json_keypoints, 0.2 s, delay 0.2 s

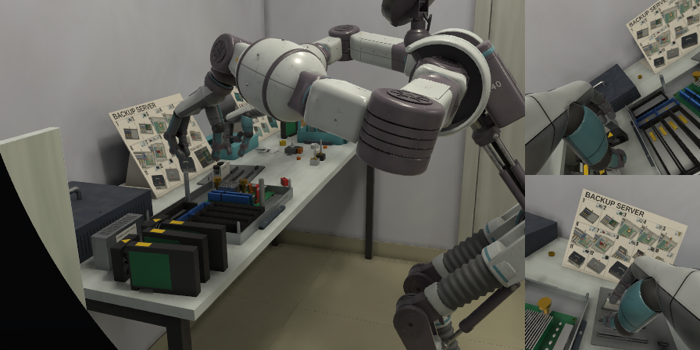R 720 5 900, 8 25 -97, 99 -12 5, 9, tips 21 37 154, 23 79 155, 8 55 93. L 591 458 1016, 1 0 -100, -100 1 -1, 63, tips 22 -17 153, 30 -99 154, 6 -100 154. Base. Camera -33 1528 1325, 38 -88 -29, -92 -39 -4
{"right": {"points": [710.6, -24.4, 1015.8, 705.6, 6.8, 899.2, 734.6, 3.4, 900.7], "thumb": [20.8, 37.1, 153.6], "index": [23.3, 78.7, 154.8], "middle": [8.4, 54.8, 93.1]}, "left": {"points": [589.7, 458.5, 1135.9, 549.2, 458.8, 1015.7, 631.8, 458.2, 1016.2], "thumb": [21.5, -16.5, 153.1], "index": [30.2, -99.3, 154.4], "middle": [5.7, -99.6, 154.1]}, "base": [0.0, 0.0, 0.000]}

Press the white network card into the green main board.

{"right": {"points": [767.4, -90.7, 1006.6, 760.9, -48.7, 893.4, 790.2, -51.5, 894.5], "thumb": [20.9, 36.8, 153.7], "index": [23.3, 78.6, 154.8], "middle": [8.3, 54.7, 93.1]}, "left": {"points": [589.9, 458.7, 1135.7, 549.3, 459.0, 1015.5, 631.9, 458.4, 1016.0], "thumb": [21.4, -16.6, 153.1], "index": [30.6, -98.7, 154.4], "middle": [5.7, -99.7, 154.1]}, "base": [0.1, -0.1, 0.000]}
